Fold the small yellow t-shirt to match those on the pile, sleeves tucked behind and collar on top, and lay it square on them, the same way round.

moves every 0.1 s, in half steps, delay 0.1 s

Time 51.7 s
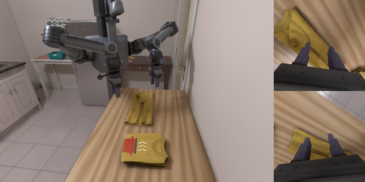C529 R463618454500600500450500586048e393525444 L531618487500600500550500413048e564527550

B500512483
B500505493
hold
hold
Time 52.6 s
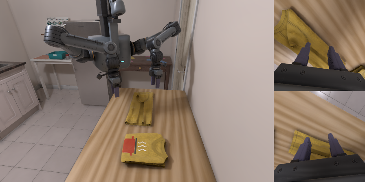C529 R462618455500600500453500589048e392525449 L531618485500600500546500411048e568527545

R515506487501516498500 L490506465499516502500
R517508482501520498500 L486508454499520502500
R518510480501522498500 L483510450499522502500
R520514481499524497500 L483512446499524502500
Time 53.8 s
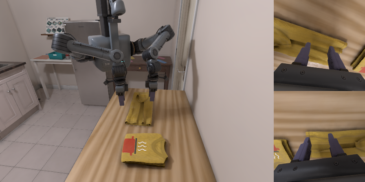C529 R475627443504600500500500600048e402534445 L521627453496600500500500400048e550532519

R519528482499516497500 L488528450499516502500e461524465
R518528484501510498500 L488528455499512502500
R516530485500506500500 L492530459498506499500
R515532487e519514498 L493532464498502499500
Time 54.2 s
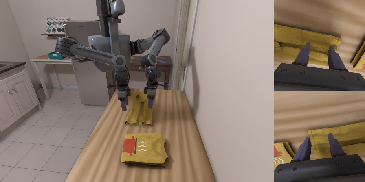C529 R479633439505600500511500599048e406539444 L518633442495600501488500401048e540538511

R514532489e516512499 L494534466
R511534490e514516498 L495536469
R511536490 L496536472
R510538493 L497536477
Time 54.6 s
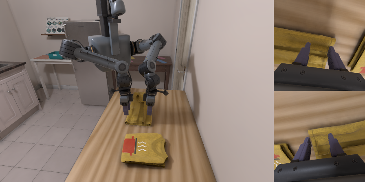C529 R482640436505600499513500599048e410542444 L517640434495600501487500401048e533545505

R507536494 L497536483
R504532495 L498532490e493536490
R501528498 L500528496
R500526500 L501526498
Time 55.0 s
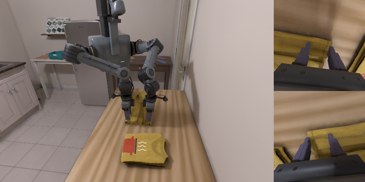C529 R484649434505600499513500599048e413548443 L516649430495600501487500401048e529554501

R500522500 L500524500
R500518500 L500520500
R500518500 L500518500
R500516500 L500514500
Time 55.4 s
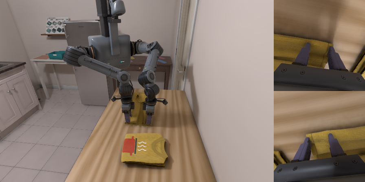C529 R483653434505600499513500599048e414551442 L516653430495600501487500401048e529556501

R500512500 L500512500
R500508500 L501508498
hold
hold
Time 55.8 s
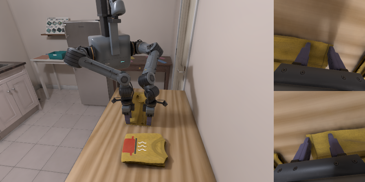C529 R484655434505600499513500599048e414552442 L517656430495600500487500401048e529558500

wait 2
R499504502501500498490 L499504502500500500490
R499504502501500498490 L499504502500500500490
R500506500500500500490 L499504502500500500490
hold
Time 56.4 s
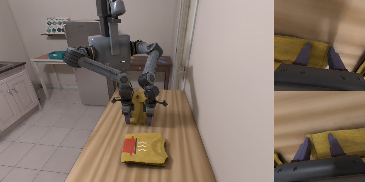C529 R484655434506600499513500599048e414552442 L516656430495600500487500401043e529558500

R498504504500500500503
hold
R499506502502500501490 L499504502500500500494
R499506502502500501490
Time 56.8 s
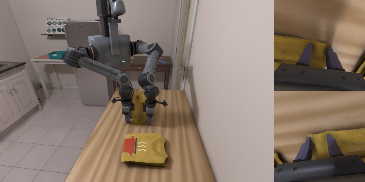C529 R484655434506600499513501599041e414552442 L516656430495600500487500401039e529558500

R498504504500500500490
hold
hold
R497506501
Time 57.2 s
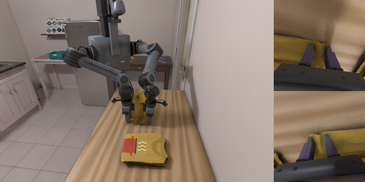C529 R484655434506600499513501599031e414552442 L516656430495600500487499401033e529558500

R497506501502500501494 L499504502500500500492
hold
hold
hold
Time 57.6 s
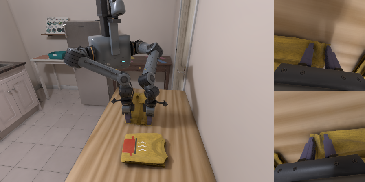C529 R484655434506600499513500599026e414552442 L517656430495600500487499401033e529558500

hold
L500504504
R498506504500500500492 L500504504502500501493
hold
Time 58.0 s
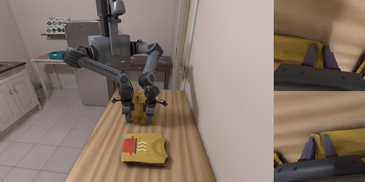C529 R484655434506600499513500599026e414552442 L517656430495600500487499401019e529558500

hold
hold
hold
hold
